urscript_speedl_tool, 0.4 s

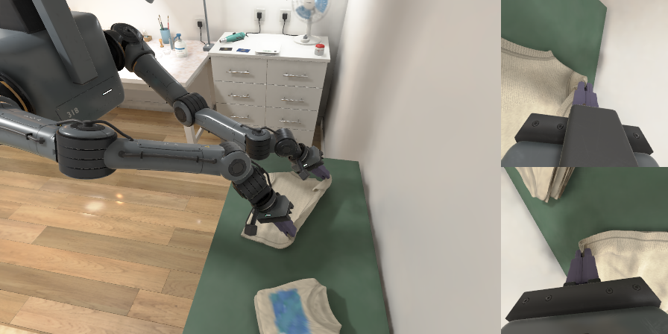R 105 635 410, 55 83 -13, -78 56 30, 4. L 248 629 628, 73 68 2, 68 -71 -19, 3. Base. Camera 715, -1 69 73, 100 1 0

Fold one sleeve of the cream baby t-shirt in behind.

speedl(in_tool([0.007, -0.011, 0.072, -0.01, 0.02, -0.05]), a=5) # right
rq_move(255) # right
speedl(in_tool([-0.016, -0.007, 0.068, -0.06, -0.16, -0.03]), a=5) # left
rq_move(251) # left
set_base([0.000, 0.000, 0.000])
